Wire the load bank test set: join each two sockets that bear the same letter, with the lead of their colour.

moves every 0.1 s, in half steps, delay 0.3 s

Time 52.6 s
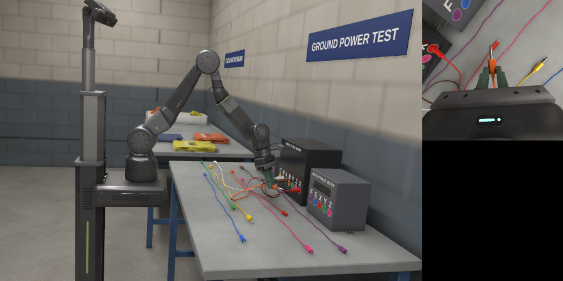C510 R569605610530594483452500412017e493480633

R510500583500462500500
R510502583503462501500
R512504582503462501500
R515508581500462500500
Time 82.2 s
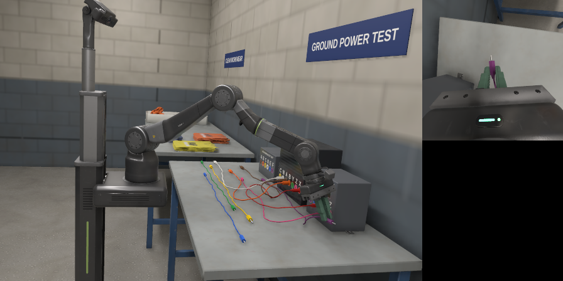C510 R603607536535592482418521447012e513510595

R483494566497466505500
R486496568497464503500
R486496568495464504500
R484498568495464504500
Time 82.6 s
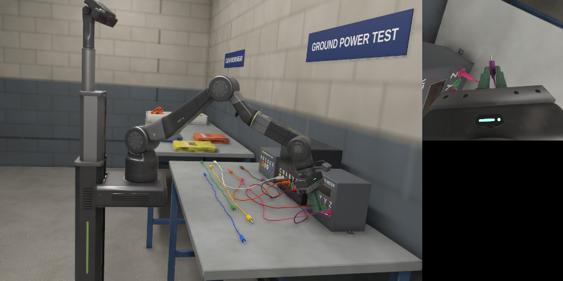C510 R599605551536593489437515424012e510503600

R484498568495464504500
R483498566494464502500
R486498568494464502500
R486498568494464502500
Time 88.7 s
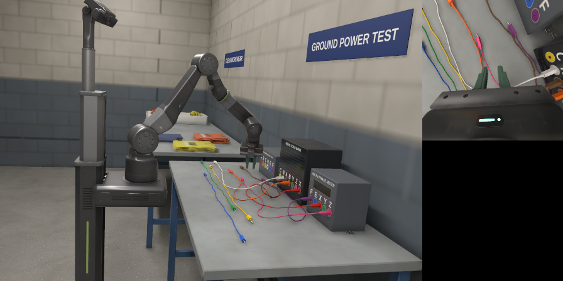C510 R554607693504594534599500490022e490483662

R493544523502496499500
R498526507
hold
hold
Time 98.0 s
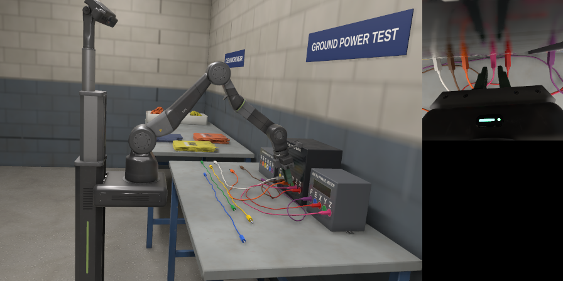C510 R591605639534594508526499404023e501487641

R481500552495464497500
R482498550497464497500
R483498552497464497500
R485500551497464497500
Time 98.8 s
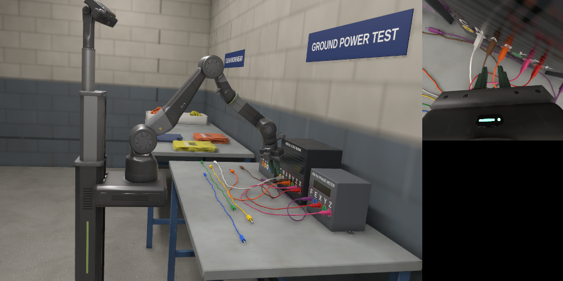C510 R582603660530594519572491431023e496484649

R485502551499464496500
R484502549498464494500
R486504549498464494500
R487504550499464496500
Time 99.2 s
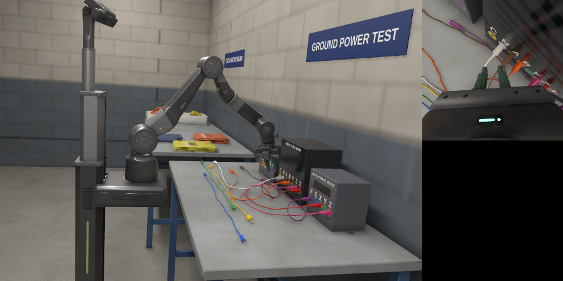C510 R580603671526593525587488453023e496485653

R487506550499464496500
R489506550501464496500
R490508547500464494500
R490510547500464494500
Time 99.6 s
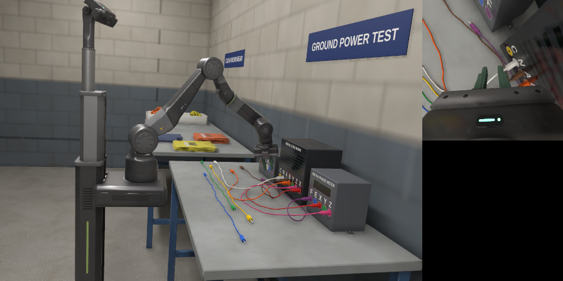C510 R577604682522593530596484478023e496486657

R490514547501464496500
R494516546501464496500
R497522543501464496500
R503530547503464495500
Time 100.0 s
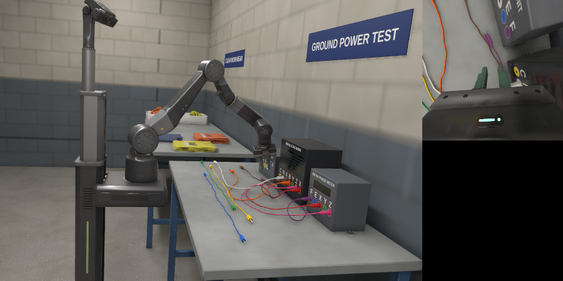C510 R575607693517592535598480505023e498490661

R509542548503468495500
R514542537501480497500
R512536524
R507520510502498499500
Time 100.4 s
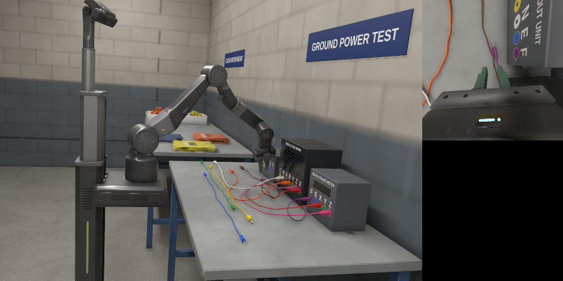C510 R576613704510591539592477531023e503497666

hold
hold
hold
hold
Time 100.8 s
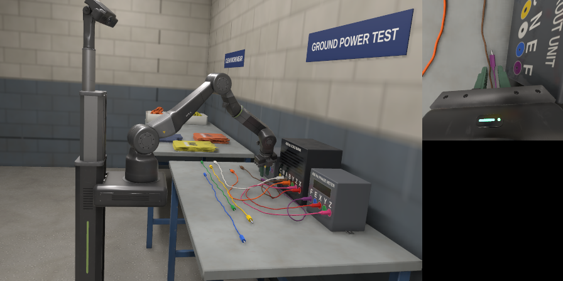C510 R578620708508591540590476537023e507502669

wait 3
R497498497
hold
R499498498
hold
R497506505500500500497
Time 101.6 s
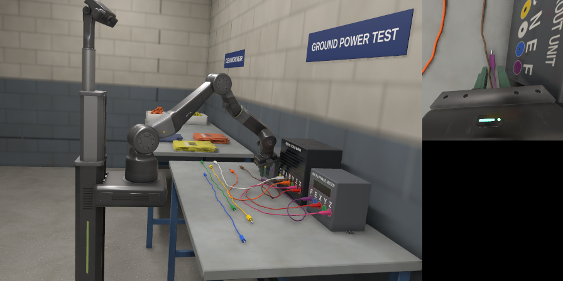C510 R578619708508591540590476537023e506502668

R496522514
R498532520
R501530516
R501522510499500498490
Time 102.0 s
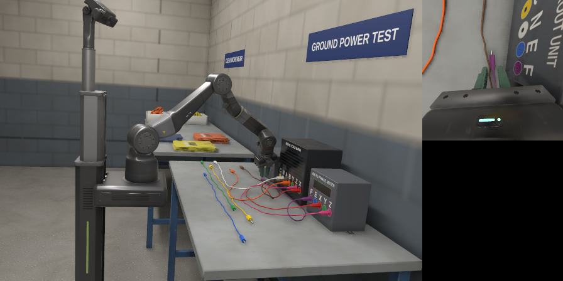C510 R578622709508591540590476537023e507504670

R501512504
R499510503498498501491
R498510501499498503500
hold
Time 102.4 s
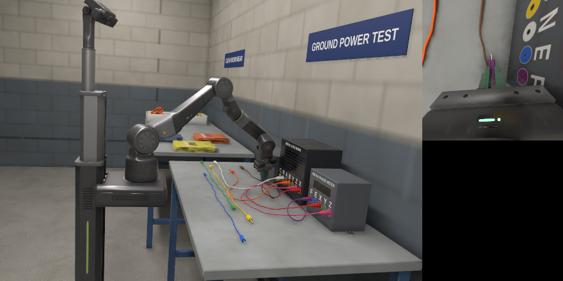C510 R579626712509591540590475536009e509507672

hold
hold
R496490493499500503522
R495472485
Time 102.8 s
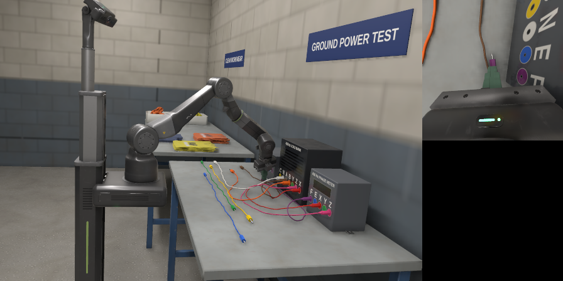C510 R579626712509591540589475537000e509507672

R496458480
R494458481
R496474489
R496492495
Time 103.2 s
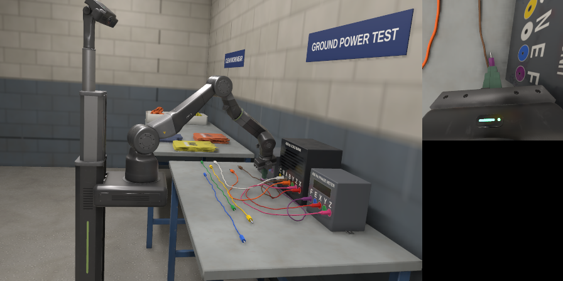C510 R578620709508591540590476537006e507503670

hold
hold
hold
hold
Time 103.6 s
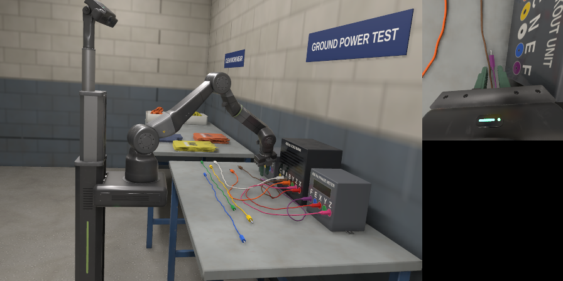C510 R578618708508591540590476537022e506501669

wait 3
R506502492504502492492
R512506484508508485500
R516510478510512478500
R519514479510514474500
R518520484509512476500
R515522493505510484500
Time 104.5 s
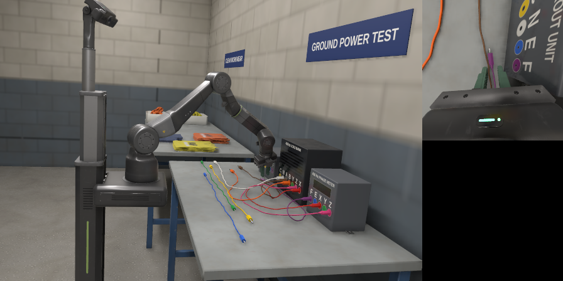C510 R580620706519588543589466531014e505500667

R511522503
R505520509501502497500
R493512504
R481504500
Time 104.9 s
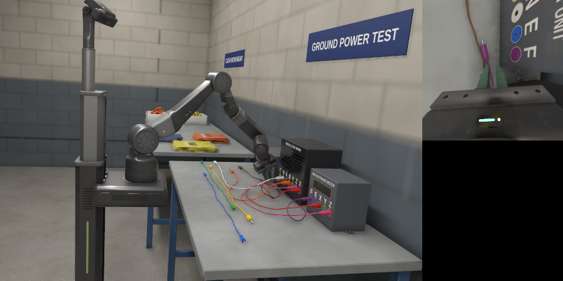C510 R583624704533583545585454524014e507502666

R472500498
R470500499
R472500503
R477498507500498500508
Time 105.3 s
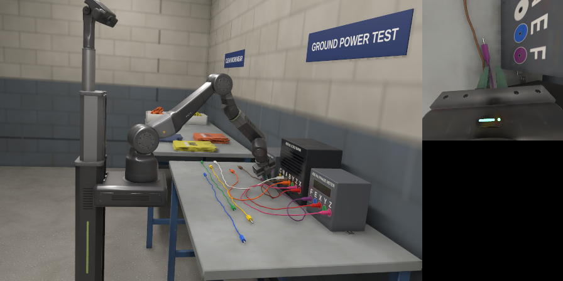C510 R582626705534583545585453523014e507501667

R487486506
R497474505499496504500
R504474505497490511500
R506480504493486519500
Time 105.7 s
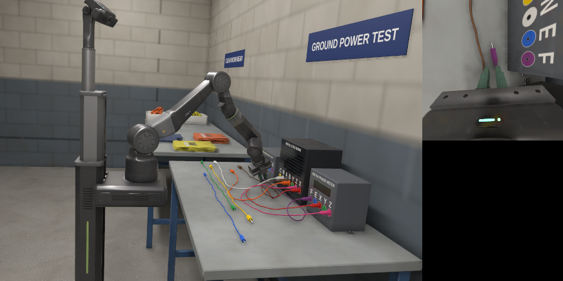C510 R577626706533583545585453524014e505499668

R506484504491484524500
R504486505491482524500
R504488505493486517500
R503490503495490510500
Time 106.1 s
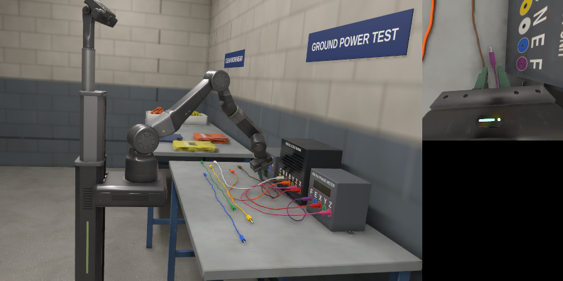C510 R578621707521587544587463532022e505500667

R501492502497496505500
R500496500499498503500
hold
R497500499
